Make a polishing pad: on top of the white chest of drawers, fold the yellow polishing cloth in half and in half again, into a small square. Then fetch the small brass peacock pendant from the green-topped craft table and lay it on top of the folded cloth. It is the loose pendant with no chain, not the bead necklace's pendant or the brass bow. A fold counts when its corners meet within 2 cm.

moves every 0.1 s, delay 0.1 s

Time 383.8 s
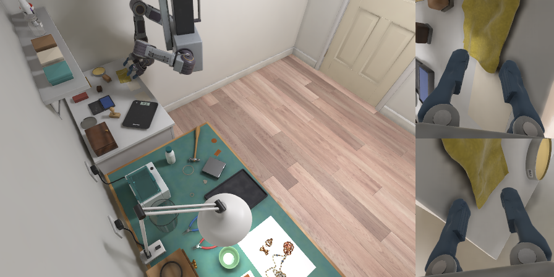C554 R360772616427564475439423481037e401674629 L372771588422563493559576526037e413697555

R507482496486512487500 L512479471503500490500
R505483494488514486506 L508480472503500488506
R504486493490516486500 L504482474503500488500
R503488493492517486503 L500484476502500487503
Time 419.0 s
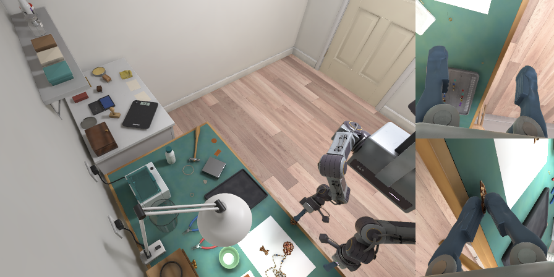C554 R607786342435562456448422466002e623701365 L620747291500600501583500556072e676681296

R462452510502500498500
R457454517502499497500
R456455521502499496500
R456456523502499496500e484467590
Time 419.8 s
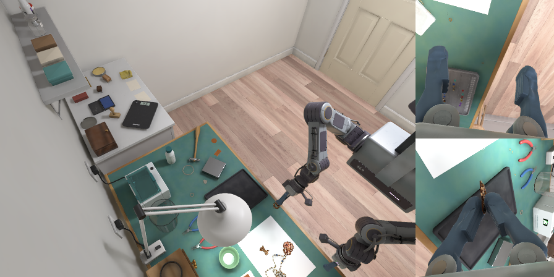C554 R581758353439568460443427463002e612674410 L619747291500600501583500555072e676681296

R469471516
R481482511
R490491506
R496497502501500500500
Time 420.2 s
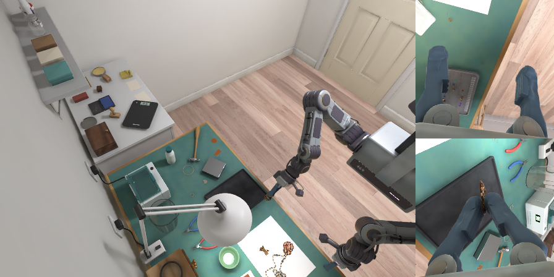C554 R572750358441570460442428461002e614673424 L619747291500600501583500556072e676681296

hold
hold
R500500500
hold
B500498500
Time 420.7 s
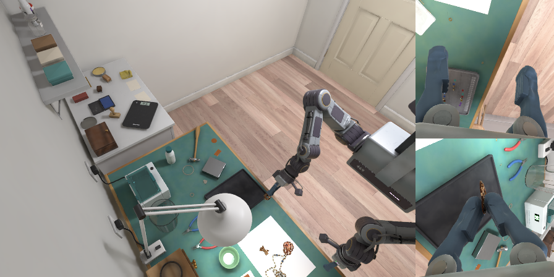C554 R571749358441570460442429461002e614672425 L619747291500600501583500556072e676681296

B501494500
B502489500
B502485500
B503480500
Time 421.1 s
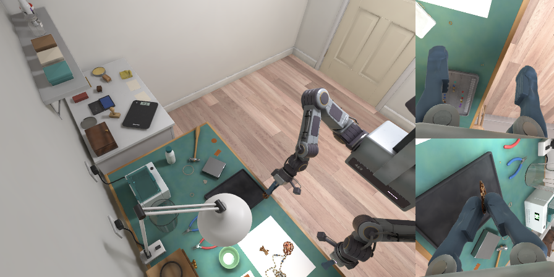C554 R569749360441570460442428461002e613672426 L617747293500600501583500556072e675681298

B504476500
B505471500
B505467499
B505463499
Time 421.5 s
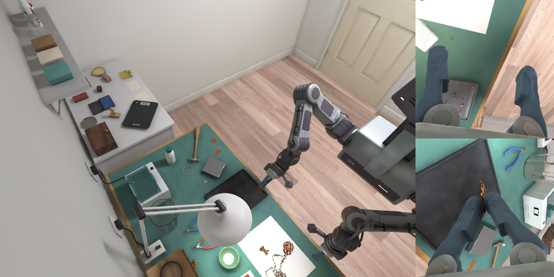C554 R562749368441570460442428461002e606672433 L610747301500600501583500555072e668681305

B506459500
B507456500
B507452500
B507448499
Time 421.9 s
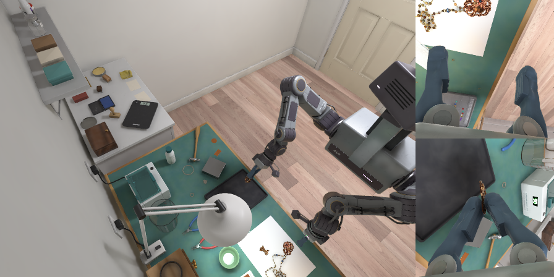C554 R550749381441570460442428461002e595672446 L598747314500600501583500555072e657681317

B508445499
B509442500
B510439500
B510436500
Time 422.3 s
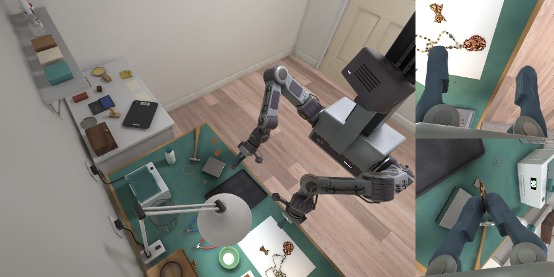C554 R534749398441570460442428461002e580672463 L582747331500600501583500555072e641681334

B510433499
B510431499
B511429499
B511428500
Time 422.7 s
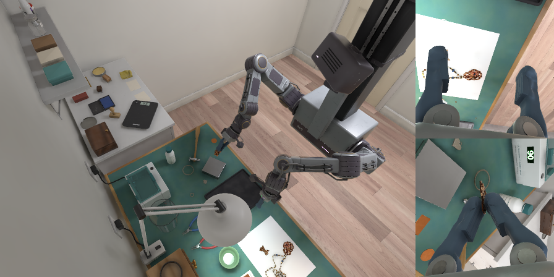C554 R515749420440570460442428461002e561672484 L563747353500600501583500555072e622681355

B511426500
B511424499
B511423499
B512423499
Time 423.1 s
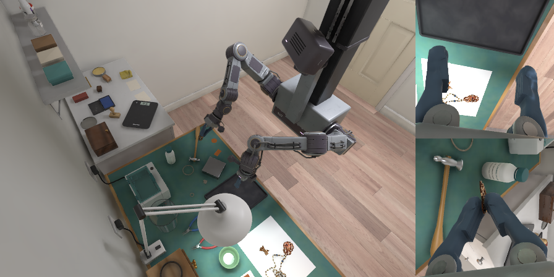C554 R494749443440570461442428461002e540672507 L542747376500600501584500555072e602681378

B512422500
B512422500
B512422499
B512422499
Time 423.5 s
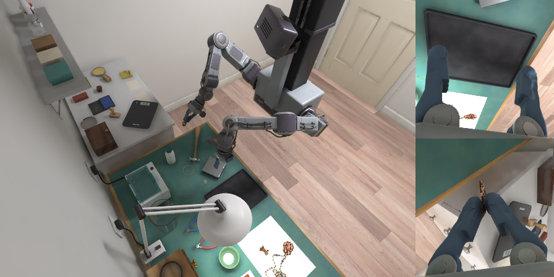C554 R472749468440570461442428461002e518672531 L520747401500600501584500555072e579681402

B512422499
B511423500
B511424499
B511426499
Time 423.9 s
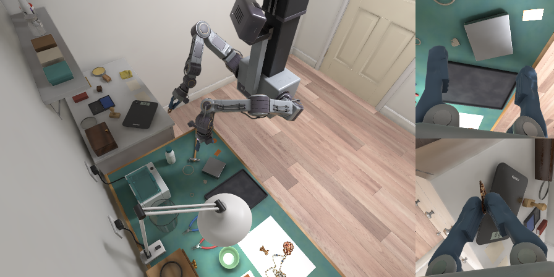C554 R450749492440570461442428461002e497672556 L498747425500600501584500555072e557681426

B511427499
B511429500
B511431500
B510433500
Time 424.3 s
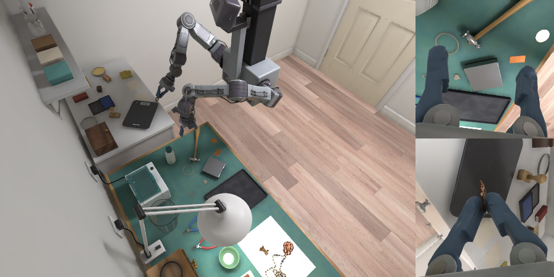C554 R429749515440570461442428462002e476672579 L477747448500600501584500555072e536681450

B509436499
B509439499
B509442499
B509444500
